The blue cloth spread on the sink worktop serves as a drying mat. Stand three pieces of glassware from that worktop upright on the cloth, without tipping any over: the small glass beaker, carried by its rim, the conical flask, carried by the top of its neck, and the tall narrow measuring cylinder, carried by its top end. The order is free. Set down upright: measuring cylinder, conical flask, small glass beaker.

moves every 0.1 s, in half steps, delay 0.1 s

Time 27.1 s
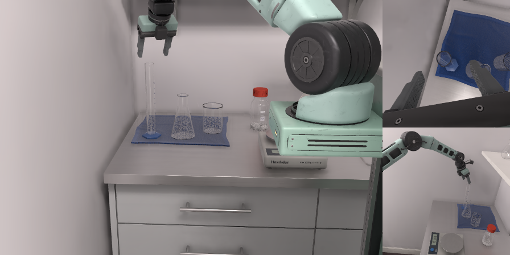C519 R471560602480588544591500541075e518483506

R547466419
R541472430
R530478448
R520484462
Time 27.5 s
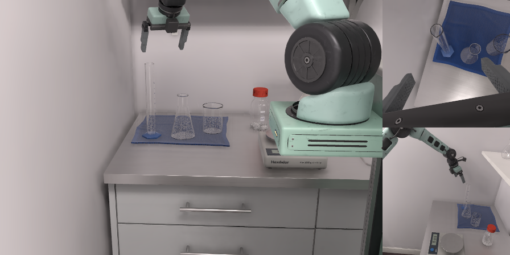C519 R479554588480587544591500541110e524466493

R510492478
hold
R504498497
hold
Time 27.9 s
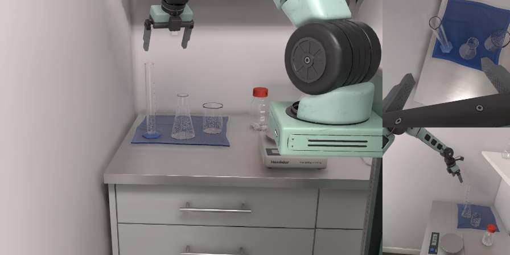C519 R481553584480588544591500541110e526463490

hold
hold
hold
hold
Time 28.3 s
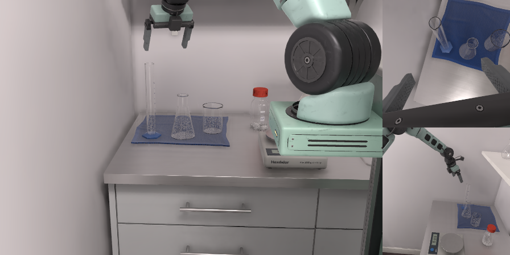C519 R481553584480588544591500541110e526463490

hold
hold
hold
hold
